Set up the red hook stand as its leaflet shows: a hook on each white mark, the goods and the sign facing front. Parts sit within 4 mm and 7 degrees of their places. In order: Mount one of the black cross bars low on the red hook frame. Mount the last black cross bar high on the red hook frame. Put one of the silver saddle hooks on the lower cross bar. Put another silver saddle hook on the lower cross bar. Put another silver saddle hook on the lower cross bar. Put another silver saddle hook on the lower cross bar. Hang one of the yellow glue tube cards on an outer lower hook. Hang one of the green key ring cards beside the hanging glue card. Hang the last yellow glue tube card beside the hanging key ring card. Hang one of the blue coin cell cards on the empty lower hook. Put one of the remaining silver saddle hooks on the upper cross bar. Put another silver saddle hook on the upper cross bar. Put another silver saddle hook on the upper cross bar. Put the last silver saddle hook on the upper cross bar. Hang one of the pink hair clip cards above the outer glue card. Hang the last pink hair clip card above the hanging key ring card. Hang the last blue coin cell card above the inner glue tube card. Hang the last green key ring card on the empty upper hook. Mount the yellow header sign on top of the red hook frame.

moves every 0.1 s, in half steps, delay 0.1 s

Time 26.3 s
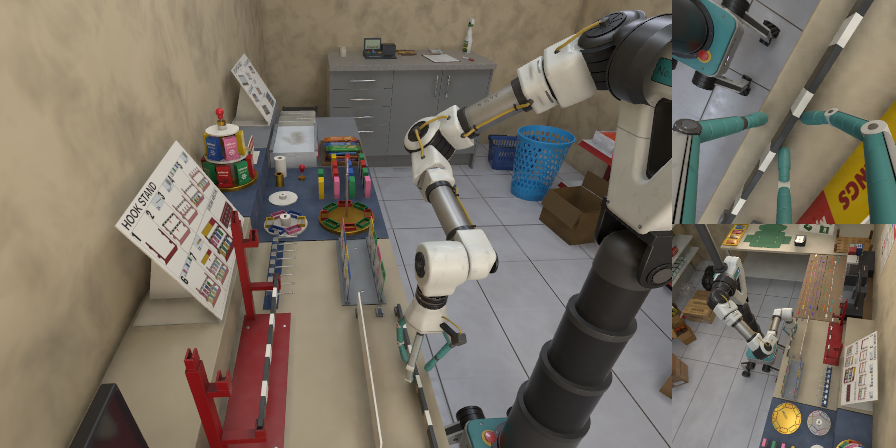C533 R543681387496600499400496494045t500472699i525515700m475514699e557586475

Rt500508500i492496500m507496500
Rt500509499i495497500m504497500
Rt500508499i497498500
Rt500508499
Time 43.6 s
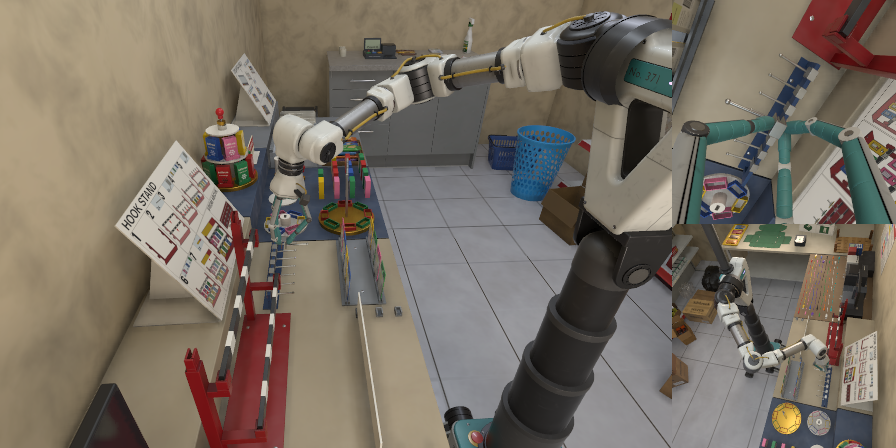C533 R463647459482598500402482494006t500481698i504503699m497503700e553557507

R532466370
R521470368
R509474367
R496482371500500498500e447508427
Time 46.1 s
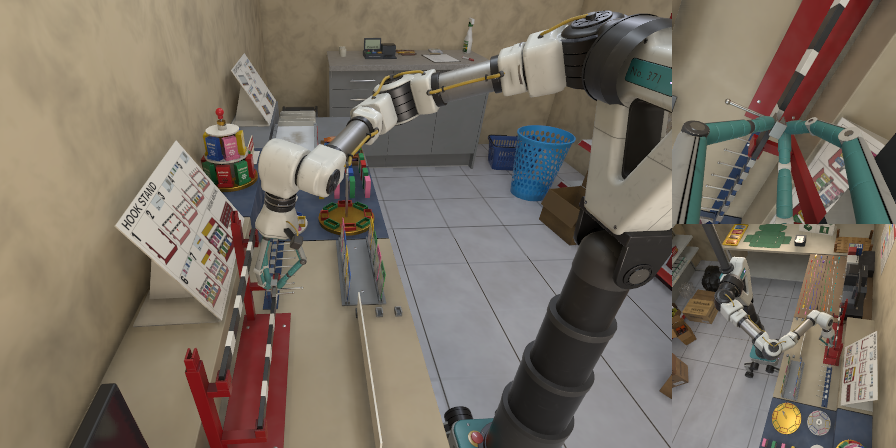C533 R464643412482598499402482496006t500481698i504503699m497503700e537562482

hold
hold
hold
hold
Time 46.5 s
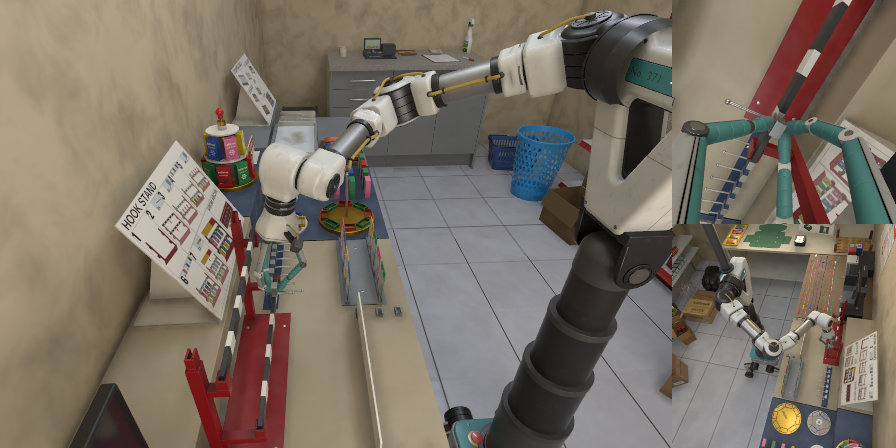C533 R463645412482598499402482495006t500481698i504503699m497503700e537563481

R502508498
R504518497
R504524497
R504520497
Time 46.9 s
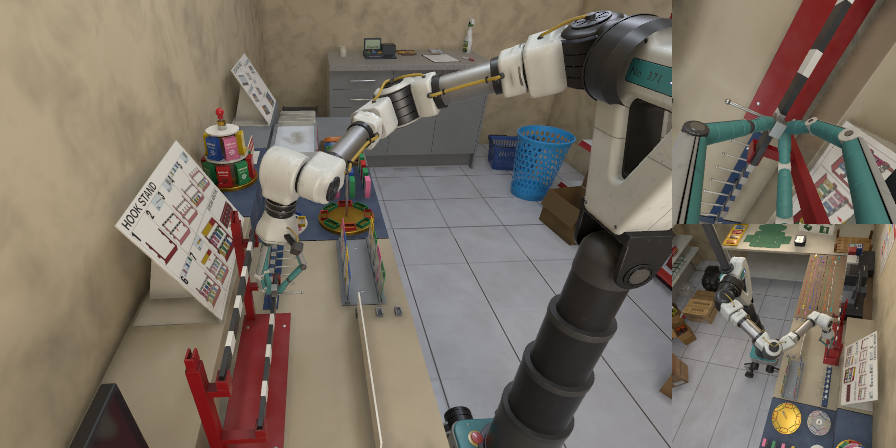C533 R463647412482598499402482496006t500481698i504503699m497503700e537564481

R502512500
hold
hold
hold
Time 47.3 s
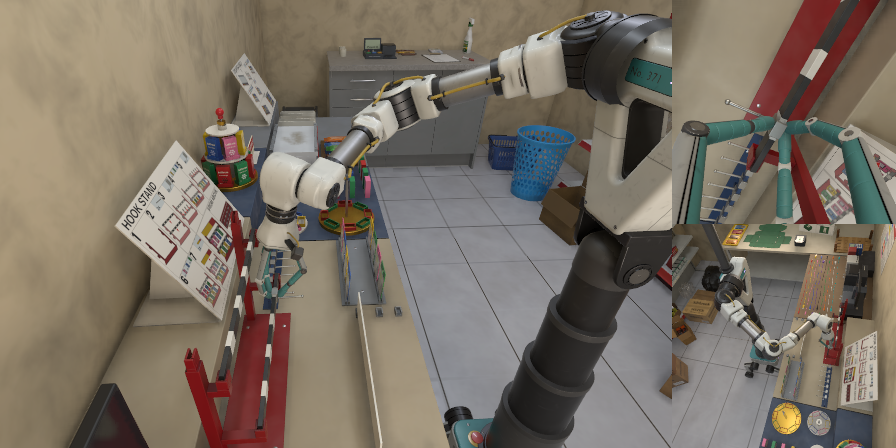C533 R463650412482598499402482495006t500481698i504503699m497503700e537565480

Rt500509497i488493494m513492494
R504496497t500501500i500500501m500500501
Rt500499500i501500500m499500500
R504494497t500498500i501500500m499500500
R505482495t500498500i501500499m498500499
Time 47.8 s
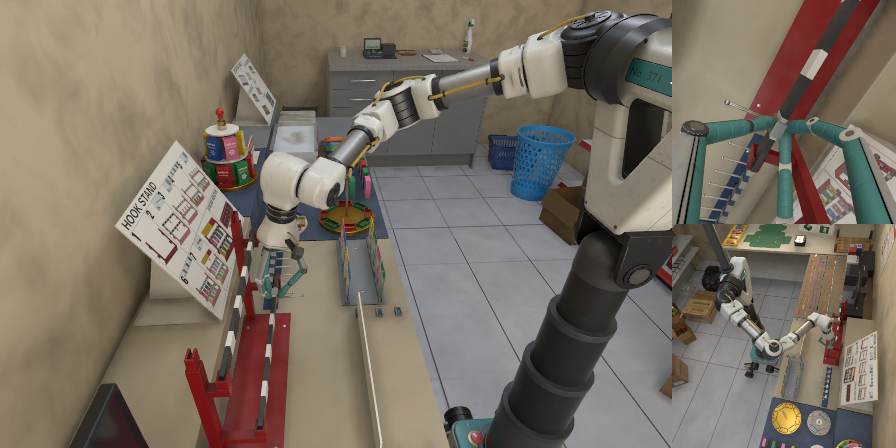C533 R464649412482598499402482496010t500480698i506505700m496504701e537565480

R510466497t500498500i502500499m498500499
R514458514t500491500i512506499m488505499
R518460540t500489501i518509500m480510499
R517474576t500493501i513507501m485508500e527476563
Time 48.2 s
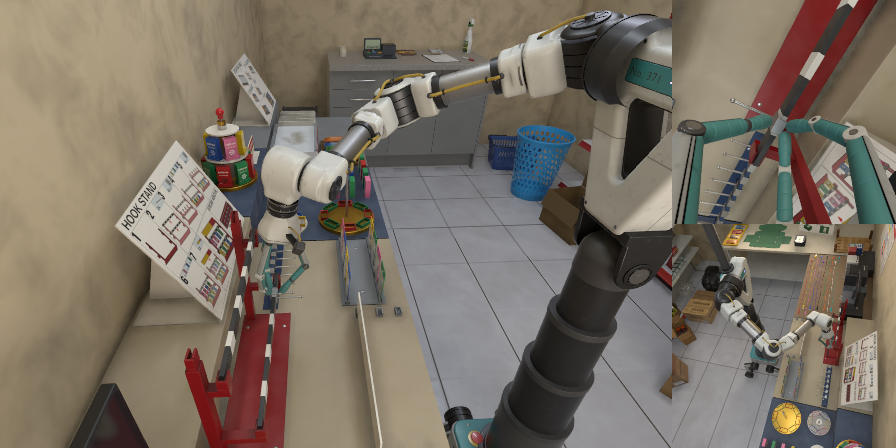C533 R465645412482598499402482495018t500476698i510506699m491506699e538563482

R515486603t500499501m493503500e537474574
R509498618t500502500
R503506621t500503500i499500500m501499500
R497518620t500504500m501500500
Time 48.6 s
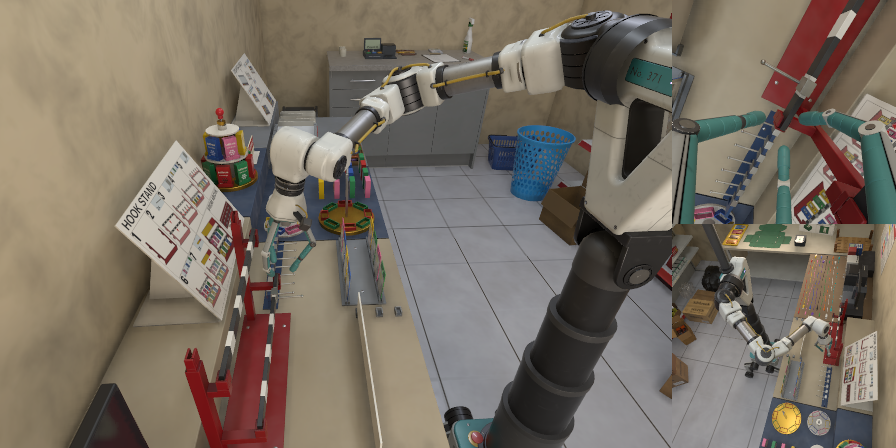C533 R467642429482598499402482495043t500470699i523513700m477513699e544559495

R493528618502498498500t500504500
R489534617
R486536615
R484538615e528496528
